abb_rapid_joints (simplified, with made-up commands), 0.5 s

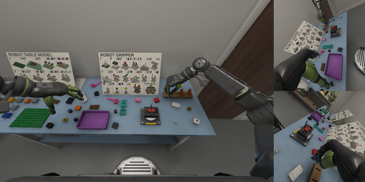R joints 64 48 -62 84 104 -77 -61, 495 -208 933, 1 0 -100, 1 100 0, 0, tips 14 39 124, 24 53 126, 6 54 125, -10 41 57, -22 41 51. L joints 79 96 -71 129 108 -61 -20, 337 304 1039, 0 0 -100, -63 77 0, 96, tips 15 12 123, 21 -106 124, 4 -106 125, -13 -107 122, -28 -104 102. Torso joints 435. Base. Head 0 49. Camera 100 1 1401, 66 0 -75, 0 -100 0
T_ROB_R: MoveAbsJ [64.1,48.5,-61.8,84.2,104.0,-76.8,-60.9], v10, fine, tool0;
T_ROB_R: g_MoveTo 0.0;
T_ROB_R: Set_thumb [14.5,38.5,123.8];
T_ROB_R: Set_index [23.6,53.0,125.9];
T_ROB_R: Set_middle [6.2,53.6,124.6];
T_ROB_R: Set_ring [-9.8,41.1,56.8];
T_ROB_R: Set_little [-21.7,40.9,51.5];
T_ROB_L: MoveAbsJ [79.4,95.9,-70.8,128.8,107.9,-61.1,-19.6], v10, fine, tool0;
T_ROB_L: g_MoveTo 96.0;
T_ROB_L: Set_thumb [15.1,12.0,123.1];
T_ROB_L: Set_index [21.1,-105.7,124.2];
T_ROB_L: Set_middle [4.0,-106.2,125.3];
T_ROB_L: Set_ring [-12.5,-106.9,121.5];
T_ROB_L: Set_little [-28.1,-104.4,102.2];
Set_torso [434.9];
Set_base [0.0,0.0,0.0];
Set_head [0.0,48.7];

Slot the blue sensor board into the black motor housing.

T_ROB_R: MoveAbsJ [62.7,51.8,-62.1,109.4,98.2,-70.9,-38.4], v300, fine, tool0;
T_ROB_R: Set_thumb [15.8,48.8,120.4];
T_ROB_R: Set_index [22.6,48.3,124.3];
T_ROB_R: Set_middle [5.9,49.9,122.8];
T_ROB_R: Set_ring [-9.9,42.8,55.6];
T_ROB_R: Set_little [-21.4,41.3,51.0];
T_ROB_L: MoveAbsJ [79.4,95.8,-70.8,128.8,107.8,-61.1,-19.6], v10, fine, tool0;
Set_base [0.1,0.0,0.0];
Set_head [-0.1,48.7];
